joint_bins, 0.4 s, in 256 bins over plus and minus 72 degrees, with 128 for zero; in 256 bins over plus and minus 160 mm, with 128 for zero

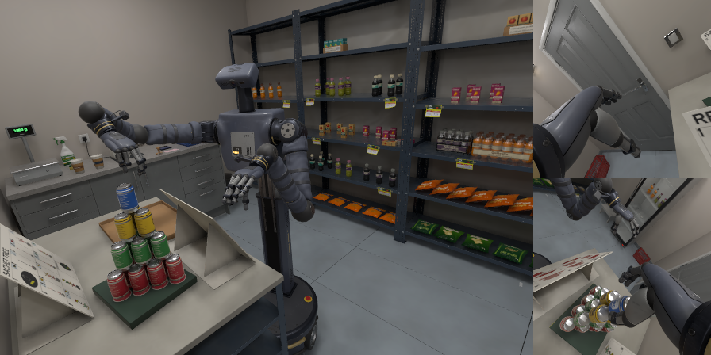R joints 98 31 -68 63 115 -94 -50, 590 -141 427, 0 0 -100, -1 100 0, 62, tips 15 9 124, 23 85 125, 6 85 125, -10 40 66, -21 40 59. L joints 22 15 -3 137 7 -86 13, 539 224 327, 57 0 -82, -82 0 -57, 96, tips 15 12 123, 21 -106 124, 4 -106 125, -13 -107 122, -28 -104 102. Torso joints 802. Base. Camera 1188 694 694, -82 -45 -34, -45 89 -9

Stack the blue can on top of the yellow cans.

126 156 132 180 131 141 164 165 128 128 128 128 128 128 128 128 128 128 128 128 128 127 129 128 128 128 128 128 129 128 255 128 128 128 128 128 128 128 128 128 128 128 128 128 128 128 129 128 128 128
